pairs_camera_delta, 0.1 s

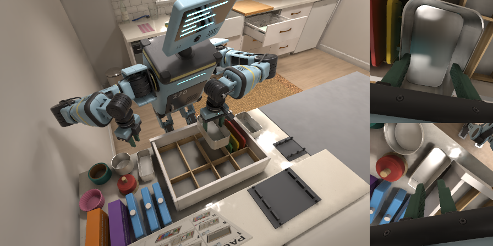R -218 82 771, 6 68 73, 34 -70 63, 22. L 130 19 811, 6 68 73, -92 33 -23, 68. Base. Camera 802, -6 -68 -73

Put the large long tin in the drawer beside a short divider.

R: position x=+1 y=+0 z=+0 | L: position x=+0 y=+25 z=+24 rotation rx=-0.2 ry=-0.1 rz=+0.2 grip=+3 | base forward=+0 left=+0 turn_left=+0.0
